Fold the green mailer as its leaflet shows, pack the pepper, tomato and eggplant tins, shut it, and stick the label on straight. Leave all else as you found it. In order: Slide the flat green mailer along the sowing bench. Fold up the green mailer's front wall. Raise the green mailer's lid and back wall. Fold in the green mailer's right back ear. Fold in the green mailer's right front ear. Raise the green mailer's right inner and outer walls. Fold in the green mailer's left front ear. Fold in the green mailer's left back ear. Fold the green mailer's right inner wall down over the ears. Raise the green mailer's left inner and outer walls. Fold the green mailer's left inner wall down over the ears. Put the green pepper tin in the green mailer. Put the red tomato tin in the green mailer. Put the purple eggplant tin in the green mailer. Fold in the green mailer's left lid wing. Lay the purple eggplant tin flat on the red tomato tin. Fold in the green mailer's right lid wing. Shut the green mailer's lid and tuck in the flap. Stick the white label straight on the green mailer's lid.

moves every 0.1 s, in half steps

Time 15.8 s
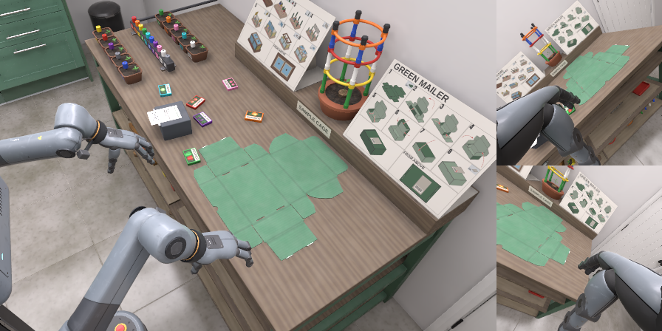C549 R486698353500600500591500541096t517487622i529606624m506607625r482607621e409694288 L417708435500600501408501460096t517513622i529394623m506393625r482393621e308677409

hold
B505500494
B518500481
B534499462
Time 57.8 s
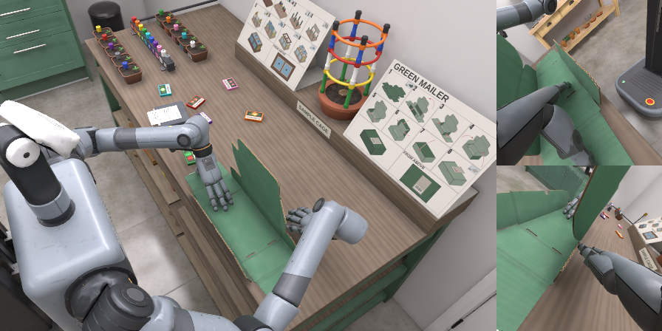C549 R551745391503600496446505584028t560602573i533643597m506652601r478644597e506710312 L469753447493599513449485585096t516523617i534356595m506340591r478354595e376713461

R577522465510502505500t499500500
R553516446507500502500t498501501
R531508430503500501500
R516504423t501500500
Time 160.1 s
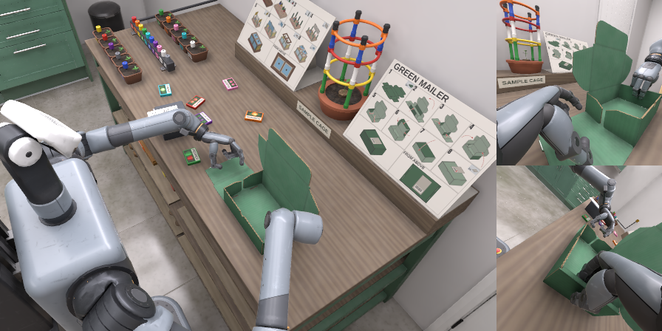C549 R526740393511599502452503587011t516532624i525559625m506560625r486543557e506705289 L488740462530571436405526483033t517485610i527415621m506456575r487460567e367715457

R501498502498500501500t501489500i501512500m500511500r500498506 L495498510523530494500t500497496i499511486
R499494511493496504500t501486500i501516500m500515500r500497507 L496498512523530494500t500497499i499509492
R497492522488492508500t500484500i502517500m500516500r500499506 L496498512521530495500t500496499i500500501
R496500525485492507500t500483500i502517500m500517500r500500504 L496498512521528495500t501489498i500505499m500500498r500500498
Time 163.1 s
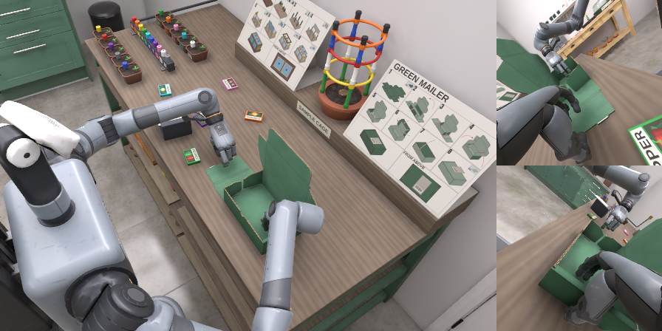C549 R525747398505600494447507584064t517507624i527586625m506589624r487541567e508706300 L481747474508599488448514584022t518480608i526427609m506456575r487460567e389707466

L507520496500498500500
Rt500500499i501508500 L509530490
Rt500502500i500501500m500499500 L509532489
Rt500507500i500497500m500496500r500500497 L509524490e502504499
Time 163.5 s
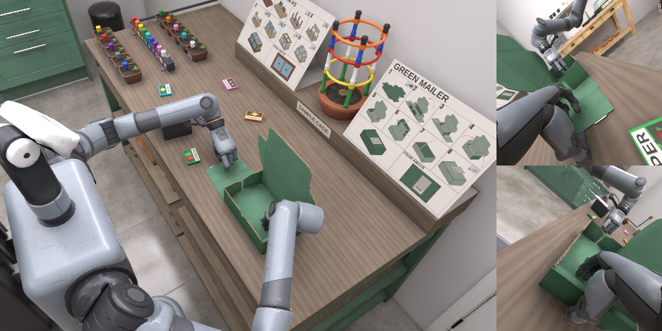C549 R525747398505600494447507584064t517507624i527585625m506588624r487541567e508706300 L483752472508599488448514584022t518480607i526427609m506456575r487460567e389709465

Rt500510500i500495500m500494500 L511514488
Rt500506500i500497500m500497500r500500497 L511512483
Rt500501500i500498500m500499500r500500497 L513512483t499500501
Rt500499500i500499500m500502500r500500497 L513514483496500499500
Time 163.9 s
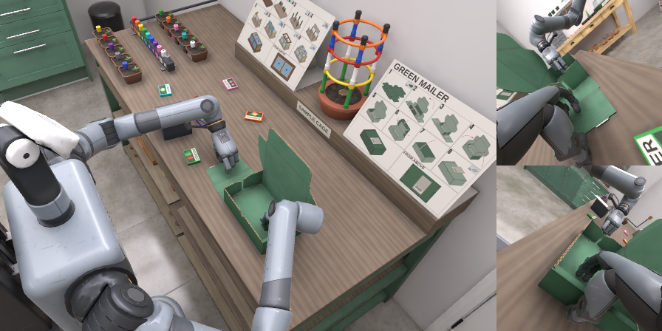C549 R524747399505600494447507584058t517510624i527584624m506584624r487541563e508706300 L484752470508599490447513584024t518482608i526427609m506456575r487460567e389709466

Rt500498500i500500501r500500497 L511516483493500498500
R501520497t500499500i500501500m500503500r500501499 L512514485490502497500t499497500
Rt500499500r500500501 L510508486487502494500t499496500
Ri500502500r500500502 L511502488485502492500
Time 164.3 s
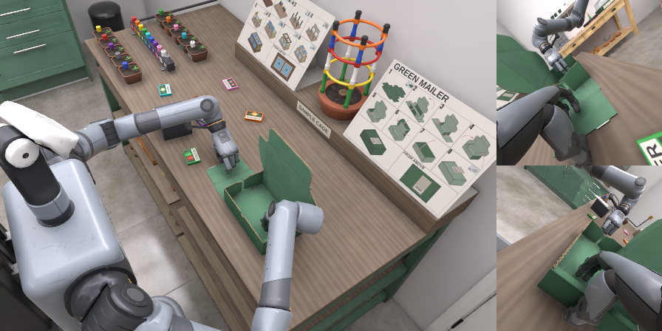C549 R524747398505600494447507584062t517506623i527584624m506586624r487541561e508706300 L484752469510599487447517583026t517484608i526427609m506456575r487460567e389709465

R500520500t500500501m500502501r500500502 L509496489485502492500t499494499
Rr500500502 L509490489487500494500t500493498
R498520501r500500502 L509484489489500493500t500492497
R497520503 L509480489490500495500t501490497
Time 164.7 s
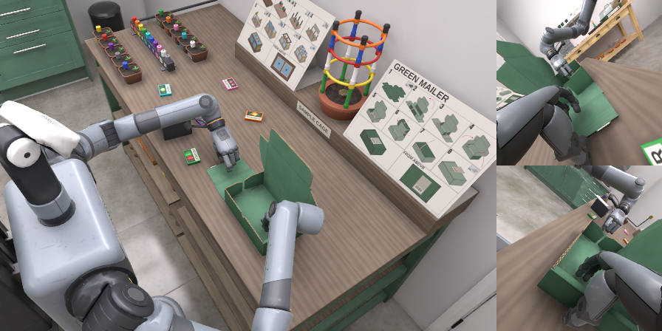C549 R525747398505600494447508584066t517502623i527583624m506586624r487541564e508706299 L485749469514597479448525582027t516485609i526427609m506456575r487460567e389710465

L510478486490502497500t501490496
Rt500505501 L513480483492502496500t501489496
Ri500502501r500500499 L514480480492502494500t502488496
Rt500506500m500502500 L517482475489502493500
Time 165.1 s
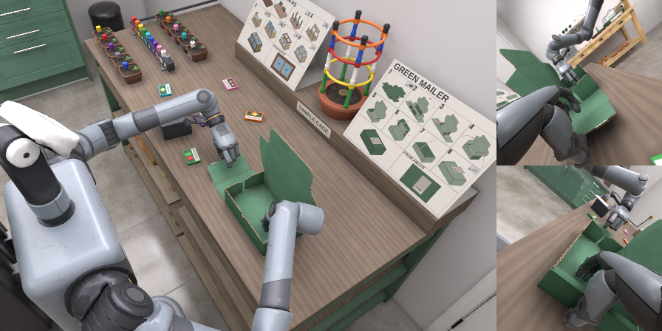C549 R525747398505600494447508584066t517501623i527583624m506585624r487541564e508706300 L485744468517595475449530580024t516482607i526427609m506456575r487460567e389710465

Rt500508500i500501500m500501500r500500498 L518484471488502496500t502490498
Ri500501500r500500498 L521486468488502496500t502491498
Rt500505501 L522490465490502497500
Rt500503501i500502501m500501501 L522494465490500497500t502495500
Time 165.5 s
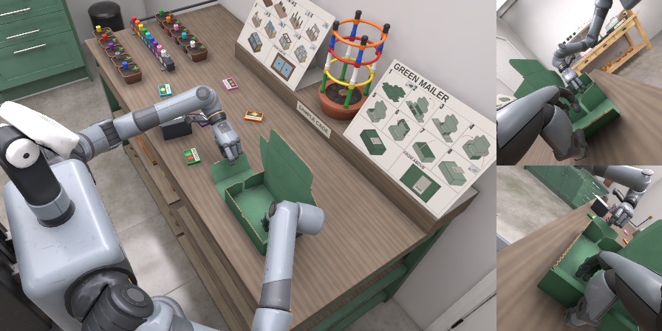C549 R525747398505600495447507584063t517504623i527583624m506586624r487541562e508706300 L488737463520593470450536579016t517475603i526427609m506456575r487460567e390710465

Rt500502501 L522494465490500497500t502498502
Ri500502500m500501500r500500501 L506500492t502502503
Rt500502500m500501500r500500502 L480508534503500501500t501504504
R497520503i500502500 L470524555508500504500t500505504
